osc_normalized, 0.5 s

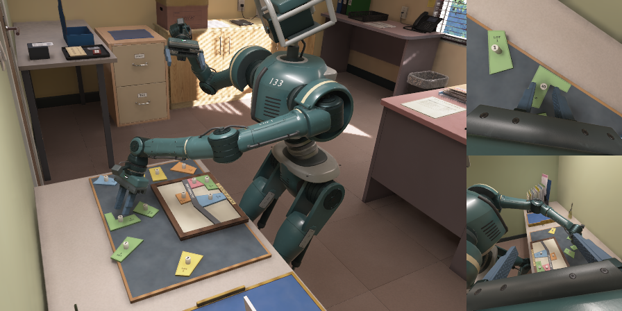R 296 -256 434, 21 91 -35, 97 -17 15, 110. L 610 -14 63, 42 16 -89, 35 -94 0, 33. Base. Camera 787 1065 838, -41 -78 -48, -89 45 4

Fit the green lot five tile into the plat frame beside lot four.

[0.000, 0.000, 0.000, 0.000, 0.000, 0.000, -1.00, 0.035, 0.015, -0.155, -0.011, -0.007, 0.002, 0.50, 0.000, 0.000, 0.000]
